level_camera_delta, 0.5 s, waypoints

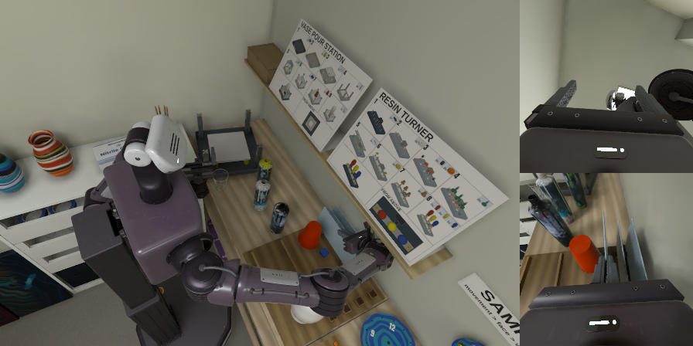R 421 1012 537, -36 62 70, 90 4 43, 3. L -153 745 672, 0 -100 0, -97 0 -23, 110. Base. Camera 1174, 7 78 63, 100 -9 0

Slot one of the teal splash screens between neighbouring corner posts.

R463421420519555493497 L500500499 B500500500
